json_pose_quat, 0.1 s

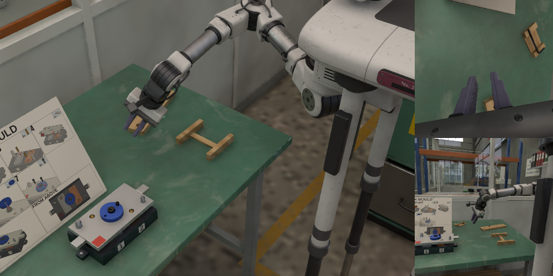R 699 273 910, 42 25 -87, 85 22 48, 22. Base. Camera -254 1119 1935, 48 -60 -64, -78 -62 0
{"arm": {"position": [0.699, 0.273, 0.910], "rotation": [0.097, 0.579, 0.775, 0.235], "gripper": 0.022}, "base": [0.000, 0.000, 0.000]}

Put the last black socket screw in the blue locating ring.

{"arm": {"position": [0.733, 0.222, 0.902], "rotation": [0.092, 0.589, 0.785, 0.171]}}
